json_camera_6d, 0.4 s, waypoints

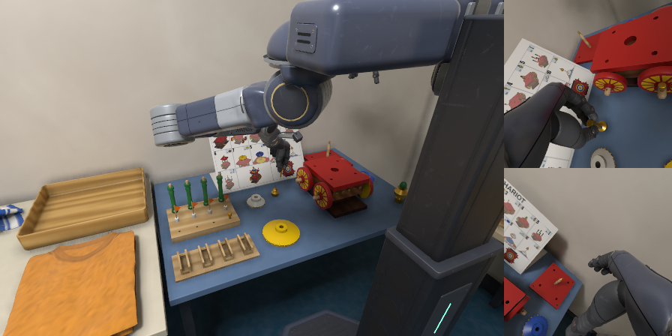R 429 -346 1042, 2 87 49, -51 -42 75, 96, tips 15 -12 123, 21 106 124, 4 106 125, -13 107 122, -28 104 102. L 108 -3 1005, 1 87 49, -49 43 -76, 4, tips 15 -35 125, 24 -54 125, 6 -55 125, -10 -43 56, -22 -42 51. Base. Camera 625, -2 -87 -49
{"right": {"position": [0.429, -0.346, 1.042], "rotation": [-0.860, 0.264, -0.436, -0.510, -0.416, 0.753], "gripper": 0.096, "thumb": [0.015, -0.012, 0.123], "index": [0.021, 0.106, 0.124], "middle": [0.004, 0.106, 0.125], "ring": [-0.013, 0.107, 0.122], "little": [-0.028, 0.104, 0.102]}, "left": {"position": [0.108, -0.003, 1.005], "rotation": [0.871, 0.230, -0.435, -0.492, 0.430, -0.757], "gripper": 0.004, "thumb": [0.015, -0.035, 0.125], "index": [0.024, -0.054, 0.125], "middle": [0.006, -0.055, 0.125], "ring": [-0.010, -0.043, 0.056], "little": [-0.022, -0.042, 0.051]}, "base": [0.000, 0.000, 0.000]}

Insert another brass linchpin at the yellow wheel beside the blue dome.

{"right": {"position": [0.429, -0.346, 1.042], "rotation": [-0.860, 0.263, -0.437, -0.510, -0.417, 0.753], "gripper": 0.096, "thumb": [0.015, -0.012, 0.123], "index": [0.021, 0.106, 0.124], "middle": [0.004, 0.106, 0.125], "ring": [-0.013, 0.107, 0.122], "little": [-0.028, 0.104, 0.102]}, "left": {"position": [0.198, -0.042, 1.036], "rotation": [0.947, 0.150, -0.286, -0.322, 0.476, -0.818], "gripper": 0.000, "thumb": [0.016, -0.052, 0.118], "index": [0.021, -0.045, 0.122], "middle": [0.006, -0.047, 0.121], "ring": [-0.010, -0.043, 0.055], "little": [-0.021, -0.042, 0.051]}, "base": [0.000, -0.001, 0.000]}
